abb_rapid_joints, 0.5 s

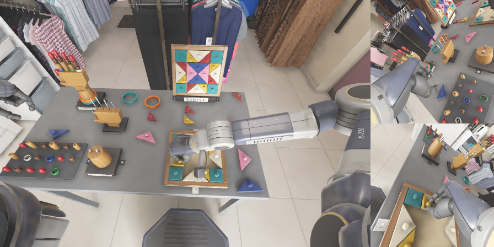R joints 28 82 -116 111 57 -34 24, 343 31 44, 0 0 -100, 28 96 0, 2, tips 15 34 124, 16 58 126, 7 44 67, -10 42 59, -21 40 54. L joints 84 71 -49 71 88 -99 -54, 411 528 221, 0 0 -100, -82 58 0, 14, tips 15 -27 124, 15 -68 125, 7 -44 74, -10 -40 66, -21 -39 59. Torso joints 527. Base. Head 2 55. Camera 105 4 618, 57 2 -82, 3 -100 0
T_ROB_R: MoveAbsJ [28.0,82.1,-116.4,110.9,56.8,-33.5,24.4], vmax, fine, tool0;
T_ROB_R: g_MoveTo 1.6;
T_ROB_R: Set_thumb [14.9,34.4,124.3];
T_ROB_R: Set_index [15.8,58.2,125.7];
T_ROB_R: Set_middle [6.7,43.8,66.8];
T_ROB_R: Set_ring [-10.3,41.7,59.0];
T_ROB_R: Set_little [-21.4,40.3,53.5];
T_ROB_L: MoveAbsJ [83.9,70.6,-48.6,70.5,87.5,-99.5,-54.0], vmax, fine, tool0;
T_ROB_L: g_MoveTo 14.4;
T_ROB_L: Set_thumb [14.9,-26.5,124.3];
T_ROB_L: Set_index [15.1,-67.9,125.1];
T_ROB_L: Set_middle [6.7,-43.9,74.1];
T_ROB_L: Set_ring [-9.8,-40.1,65.7];
T_ROB_L: Set_little [-20.9,-39.2,59.3];
Set_torso [527.1];
Set_base [0.0,0.0,0.0];
Set_head [1.9,54.8];

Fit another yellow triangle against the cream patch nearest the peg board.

T_ROB_R: MoveAbsJ [26.9,80.3,-117.1,110.1,53.5,-34.0,26.9], vmax, fine, tool0;
T_ROB_R: g_MoveTo 0.0;
T_ROB_R: Set_thumb [15.4,37.9,123.8];
T_ROB_R: Set_index [16.3,55.2,125.1];
T_ROB_R: Set_middle [6.7,43.7,66.8];
T_ROB_R: Set_ring [-10.1,41.7,58.0];
T_ROB_R: Set_little [-20.8,40.2,53.7];
T_ROB_L: MoveAbsJ [83.9,70.7,-48.6,70.5,87.5,-99.5,-54.0], vmax, fine, tool0;
T_ROB_L: Set_thumb [14.7,-26.3,124.3];
T_ROB_L: Set_index [14.9,-67.6,125.1];
T_ROB_L: Set_middle [6.6,-44.1,73.7];
T_ROB_L: Set_ring [-9.8,-40.0,65.7];
T_ROB_L: Set_little [-20.6,-39.2,59.4];
